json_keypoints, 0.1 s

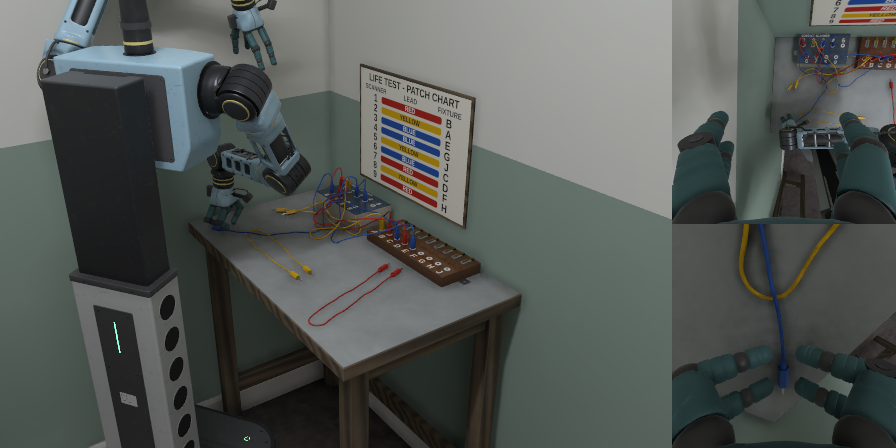R 369 31 13, 0 6 -100, -100 2 1, 19, tips 19 -17 109, 19 18 109, -19 18 109, -19 -18 109. L 446 -60 500, 29 2 -96, -51 -84 -17, 112, tips 19 66 131, 19 -66 131, -19 -66 131, -19 66 131. Base. Camera -1132 -926 853, 84 34 -43, 37 -93 -2
{"right": {"points": [369.3, 23.8, 133.1, 388.1, 30.6, 13.2, 349.5, 31.4, 13.4], "thumb": [18.6, -17.2, 108.9], "index": [18.6, 17.6, 109.0], "middle": [-18.6, 17.8, 108.7], "ring": [-18.6, -18.1, 108.8]}, "left": {"points": [411.2, -62.3, 614.8, 411.7, -115.8, 488.8, 479.5, -5.1, 510.9], "thumb": [18.6, 66.1, 131.1], "index": [18.6, -66.1, 131.0], "middle": [-18.6, -66.1, 131.0], "ring": [-18.6, 66.1, 131.0]}, "base": [0.0, 0.0, 0.000]}

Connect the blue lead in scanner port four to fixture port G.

{"right": {"points": [370.1, 21.8, 115.5, 384.9, 29.7, -4.2, 355.3, 30.1, -4.2], "thumb": [18.6, -12.2, 108.9], "index": [18.6, 12.6, 109.0], "middle": [-18.6, 13.7, 108.7], "ring": [-18.6, -14.0, 108.8]}, "left": {"points": [411.1, -62.3, 614.7, 411.6, -115.7, 488.7, 479.4, -5.0, 510.8]}}
